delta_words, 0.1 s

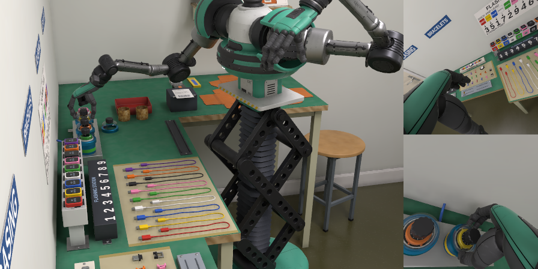R -442 731 1883, 1 100 0, -99 1 13, 51, tips 15 14 124, 24 80 125, 6 80 125, -9 40 58, -21 40 53. L 207 355 1293, 0 100 0, 88 0 48, 96, tips 15 12 123, 21 -106 124, 4 -106 125, -13 -107 122, -28 -104 102. Base. Camera 1634, 0 39 92, 100 0 0

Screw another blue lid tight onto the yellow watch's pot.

R left 1 down 1 away 1 cw 29 close 14t502530493i499486498m500486497r500500499l500501499 L left 1 B500500500
